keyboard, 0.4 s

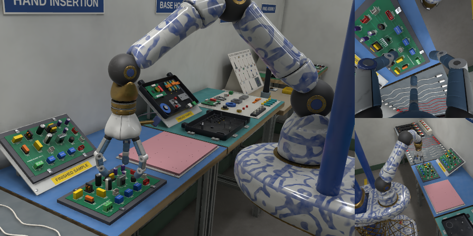R -116 409 821, -1 100 0, -1 0 -100, 75, tips 0 -46 147, 39 22 147, -39 23 147. Base. Camera 510, 2 31 95, 100 -5 0

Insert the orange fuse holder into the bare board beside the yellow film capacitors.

> d76 r33 w10 z5
